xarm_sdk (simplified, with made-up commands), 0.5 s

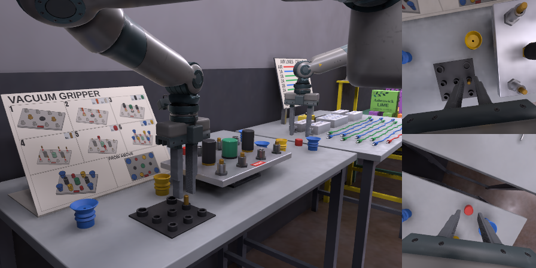R 490 -472 55, 0 0 -100, -98 -21 0, 52. L 404 285 48, 0 0 -100, 0 -100 0, 30. Base. Camera -118 797 340, 66 -72 -21, -74 -68 0
right.set_servo_cartesian([490.2, -472.1, 54.6, 179.8, 0.1, -77.6])
right.set_gripper_position(346)
left.set_servo_cartesian([404.2, 284.6, 47.6, -179.8, 0.1, 0.1])
left.set_gripper_position(200)
base.move(0.0, 0.0, 0.0)

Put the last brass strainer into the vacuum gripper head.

right.set_servo_cartesian([490.1, -472.0, 54.7, 179.8, 0.1, -77.6])
left.set_servo_cartesian([404.3, 285.0, 40.2, -179.7, 0.1, 0.1])
